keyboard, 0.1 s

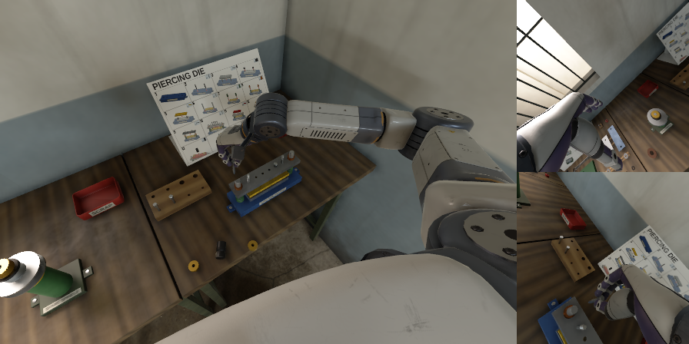R -72 496 407, 0 100 0, -87 0 50, 4, tips 15 37 125, 24 55 125, 6 56 126, -10 42 58, -22 41 53. L -595 133 -3, 0 100 0, 41 0 -91, 96, tips 15 12 123, 21 -106 124, 4 -106 125, -13 -107 122, -28 -104 102. Base. Head -24 53. Camera 1513, 0 80 60, 100 0 0

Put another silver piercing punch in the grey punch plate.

R> d23 r4 w4 q1 x4
